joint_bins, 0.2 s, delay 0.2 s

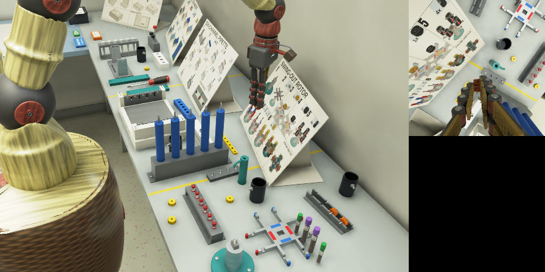R joints -11 24 25 79 0 52 -113, 666 125 287, 0 -1 -100, -83 -56 0, 11. Torso joints 340. Base. Camera 124 -766 886, 31 75 -59, 93 -36 3

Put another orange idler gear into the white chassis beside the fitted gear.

111 122 128 133 128 129 127 16 128 128 128 128
